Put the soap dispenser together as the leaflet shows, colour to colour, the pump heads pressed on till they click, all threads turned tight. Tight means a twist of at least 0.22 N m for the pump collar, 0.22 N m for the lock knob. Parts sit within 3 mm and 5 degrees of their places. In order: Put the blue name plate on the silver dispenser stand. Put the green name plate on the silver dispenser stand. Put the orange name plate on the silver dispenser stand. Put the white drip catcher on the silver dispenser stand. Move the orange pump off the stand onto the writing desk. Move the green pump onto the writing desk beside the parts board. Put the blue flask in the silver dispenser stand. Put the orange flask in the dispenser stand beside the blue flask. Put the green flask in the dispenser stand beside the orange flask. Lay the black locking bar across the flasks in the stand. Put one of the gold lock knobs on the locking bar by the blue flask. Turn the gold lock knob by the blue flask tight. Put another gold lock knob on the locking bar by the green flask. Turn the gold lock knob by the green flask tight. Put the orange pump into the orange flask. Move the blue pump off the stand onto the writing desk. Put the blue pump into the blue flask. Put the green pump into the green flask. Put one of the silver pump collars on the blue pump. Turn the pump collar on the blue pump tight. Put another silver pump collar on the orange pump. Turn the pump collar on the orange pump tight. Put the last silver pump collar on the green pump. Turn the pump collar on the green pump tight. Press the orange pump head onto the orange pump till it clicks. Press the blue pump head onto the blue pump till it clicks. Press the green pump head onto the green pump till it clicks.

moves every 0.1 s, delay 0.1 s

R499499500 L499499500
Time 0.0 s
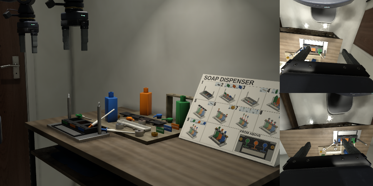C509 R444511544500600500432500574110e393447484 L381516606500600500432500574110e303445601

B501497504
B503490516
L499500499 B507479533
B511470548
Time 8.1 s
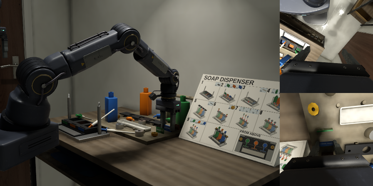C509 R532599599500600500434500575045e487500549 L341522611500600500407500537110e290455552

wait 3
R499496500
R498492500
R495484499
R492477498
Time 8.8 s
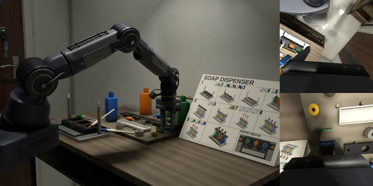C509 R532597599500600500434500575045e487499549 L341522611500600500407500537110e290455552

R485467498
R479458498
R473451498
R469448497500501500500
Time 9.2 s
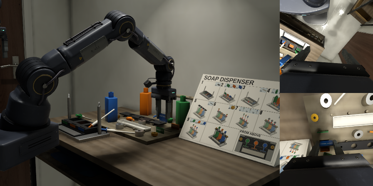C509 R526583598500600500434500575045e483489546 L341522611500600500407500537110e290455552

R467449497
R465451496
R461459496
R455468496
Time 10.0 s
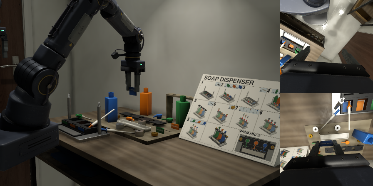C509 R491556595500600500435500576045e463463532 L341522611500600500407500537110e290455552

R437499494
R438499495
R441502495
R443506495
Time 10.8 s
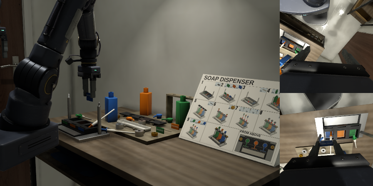C509 R446564592500600500436500577045e452457529 L341522611500600500407500537110e290455552

R485548498
R489542498
R492533499
R496524498
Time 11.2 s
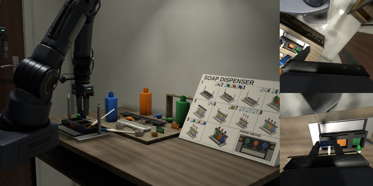C509 R440583591500600500436500577045e454462543 L341522611500600500407500537110e290455552

R499515499
R499510499
R500506500
R500503499
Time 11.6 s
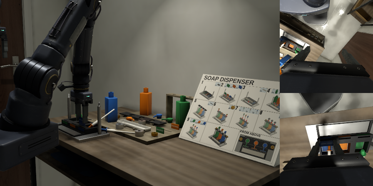C509 R440589591500600500436500577045e454465549 L341522611500600500407500537110e290455552

R500501499
hold
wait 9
R501500499
hold
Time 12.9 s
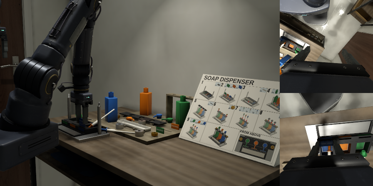C509 R440590591500600500436500577045e454466550 L341522611500600500407500537110e290455552

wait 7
R500500499
R500501499
R499502498500499501500
R499504498
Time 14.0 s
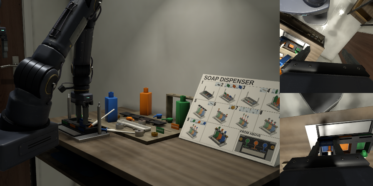C509 R440590591500600500436500577045e454466550 L341522611500600500407500537110e290455552

R500505499
R500505499
R500504499
R500505499
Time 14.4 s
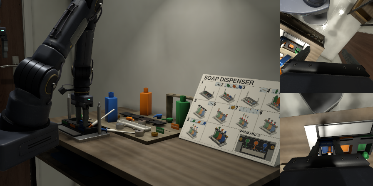C509 R440592591499600500436499577045e455467552 L341522611500600500407500537110e290455552

R500504499
hold
hold
R500500499500500500510
R500500499500500500509
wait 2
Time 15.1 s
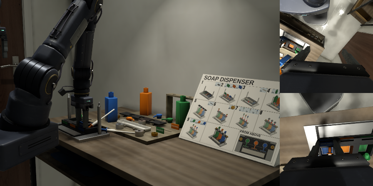C509 R440594591499600500436500577045e454468553 L341522611500600500407500537110e290455552

hold
hold
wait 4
R500496500
R500491500
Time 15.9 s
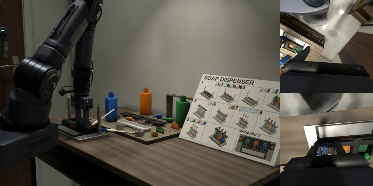C509 R440594590499600500436500577054e454468553 L341522611500600500407500537110e290455552

R500481499
R500471499500500500503
R500459499
R501450499
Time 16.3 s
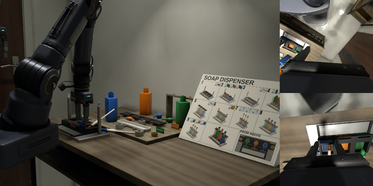C509 R440587591499600500436500577054e454464547 L341522611500600500407500537110e290455552

R506448499
R515453499500500500503
R528465500
R541477500
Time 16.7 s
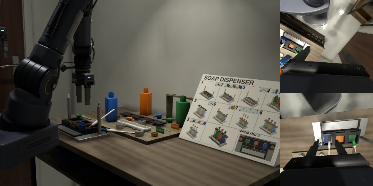C509 R443567590499600500436499577057e453457531 L341522611500600500407500537110e290455552

R553488499
R560496499
R564499499
R565500499500499499500
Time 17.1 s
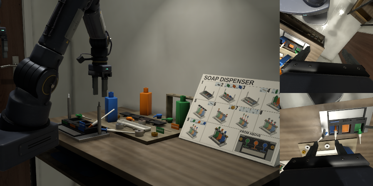C509 R463560591499600500436499577057e456458526 L341522611500600500407500537110e290455552

R565500499
R564500499
R561505499
R556511499e524520511
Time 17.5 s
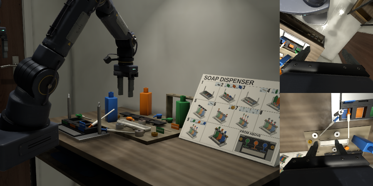C509 R490561591499600500435500576057e462462529 L341522611500600500407500537110e290455552

R551522499
R545531499
R539541500501499499500
R533546500
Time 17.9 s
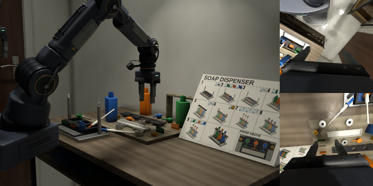C509 R511569591499600500435500576057e473472535 L341522611500600500407500537110e290455552

R525544500
R517537500
R509526500
R503515499
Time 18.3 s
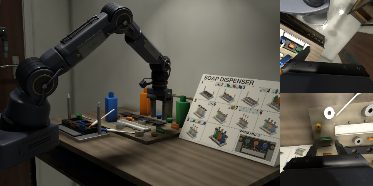C509 R523587591499600500434500575057e481484541 L341522611500600500407500537110e290455552

R500506499
hold
R499499500
hold
hold
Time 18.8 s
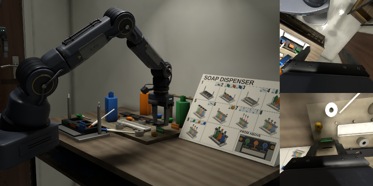C509 R524591591500600500434500575057e483486542 L341522611500600500407500537110e290455552

hold
hold
R498498500
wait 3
R500503500
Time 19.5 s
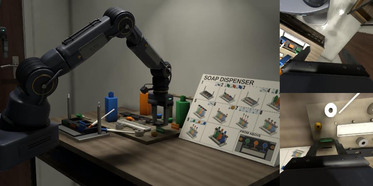C509 R523591591500600500434500575057e483486542 L341522611500600500407500537110e290455552

R499508500
R499515500
R499518499
R499516499
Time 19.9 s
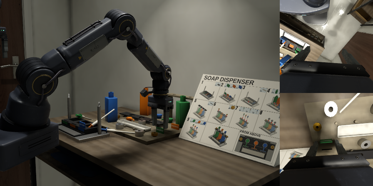C509 R523595591500600500434500575057e483488543 L341522611500600500407500537110e290455552

R499510499
R499504500
hold
hold
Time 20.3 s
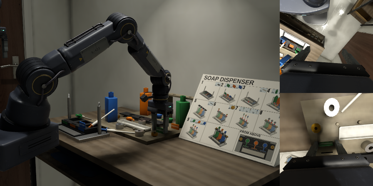C509 R523599591500600500434500575057e485491544 L341522611500600500407500537110e290455552

R499499499500500500484
hold
hold
hold
hold
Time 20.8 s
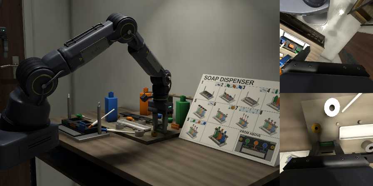C509 R523599591500600500434500576045e485491544 L341522611500600500407500537110e290455552

hold
R499496500500500500496
R498492500
R494485502
R487479503
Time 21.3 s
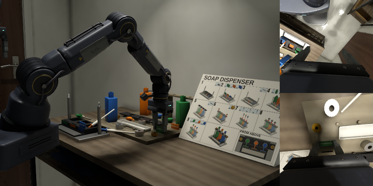C509 R523598591500600500434500576045e484490544 L341522611500600500407500537110e290455552

R475471507
R468466507
R459463510
R453464511
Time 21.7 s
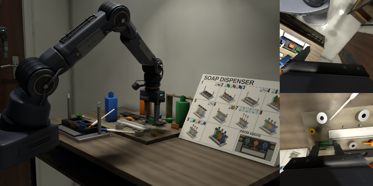C509 R513586594500600500434500575045e478481543 L341522611500600500407500537110e290455552

R447467514500501500500e476474494
R446475514
R444484514
R440490516
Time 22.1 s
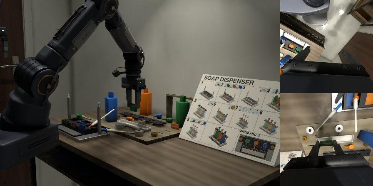C509 R492574600501600500435500576045e468470540 L341522611500600500407500537110e290455552

R438496516
R438498516
R438500516
R438500516
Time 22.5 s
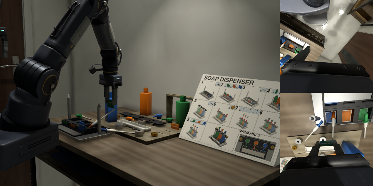C509 R466572607501600500435500576045e460466544 L341522611500600500407500537110e290455552

R437503516500501501500
R440507515
R441513515
R443517514e479509529
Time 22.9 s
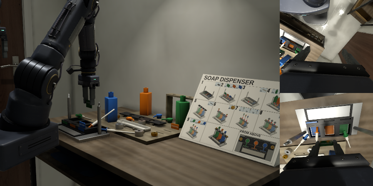C509 R441574613500600500436500577045e451465552 L341522611500600500407500537110e290455552

R447520513e479512530
R454521512501500500500
R465520509
R477517505
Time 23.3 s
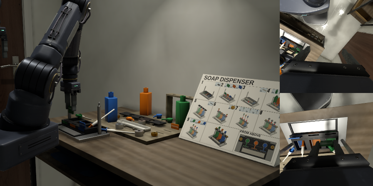C509 R420583619500600500436500577045e441470564 L341522611500600500407500537110e290455552

R488514502 L500499498
R497511500
R500507500
R501505499
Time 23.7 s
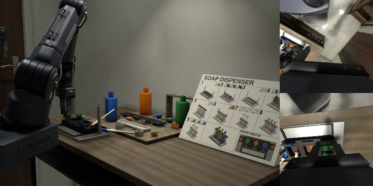C509 R416589620500600500436500577045e437473570 L341522611500600500407500537110e290455552

hold
hold
R500499499
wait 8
R501500499
hold
hold
hold
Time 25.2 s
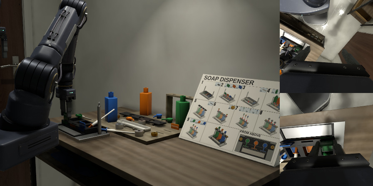C509 R416590620500600500436500577045e437474571 L341522611500600500407500537110e290455552

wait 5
R500500498
R500501498
R500502498499500500500
R500503498
R500505499
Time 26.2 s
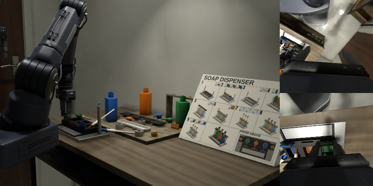C509 R416591620500600500436500577045e437474571 L341522611500600500407500537110e290455552

R500505499
R500505499
R500505499
R501504499
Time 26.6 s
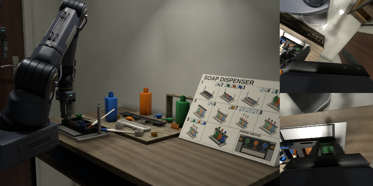C509 R416593619500600499436500577045e437475572 L341522611500600500407500537110e290455552

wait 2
R500500499
hold
R500500499500500500510
R500500499500500500509
hold
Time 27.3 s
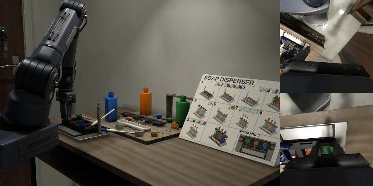C509 R416594620500600499436500577045e437476573 L341522611500600500407500537110e290455552

hold
hold
hold
hold
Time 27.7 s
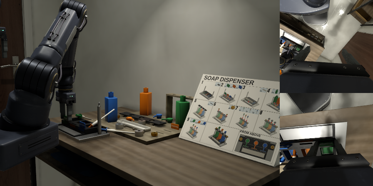C509 R416594620500600499436500577054e437476573 L341522611500600500407500537110e290455552

hold
hold
hold
R500496499
R500491499
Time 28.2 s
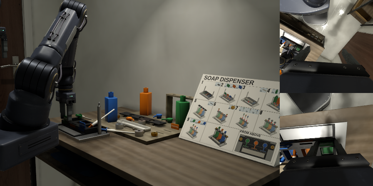C509 R416594620500600499436500577054e437476573 L341522611500600500407500537110e290455552

R500482499
R501474499501500500503
R503465498
R508461497
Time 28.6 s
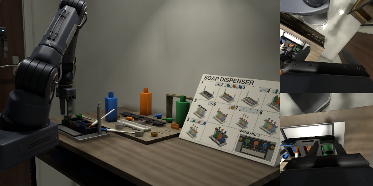C509 R416587619500600500436500577054e437472569 L341522611500600500407500537110e290455552

R519464497501500499500
R531472495502500498503
R544483493503500496500
R555491491503500495500e521494478
